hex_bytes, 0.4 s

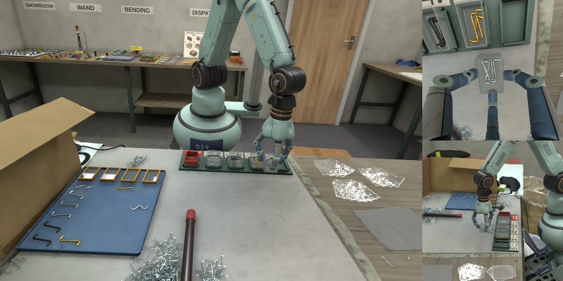R 206 404 670, -1 100 0, 80 1 -61, 43, tips 0 -36 146, 24 14 146, -22 13 146. Base. Camera 488, 2 45 89, 100 -4 0

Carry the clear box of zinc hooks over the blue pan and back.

C2D7C78797EB7FE787CBC800800800800800800800800800800800800
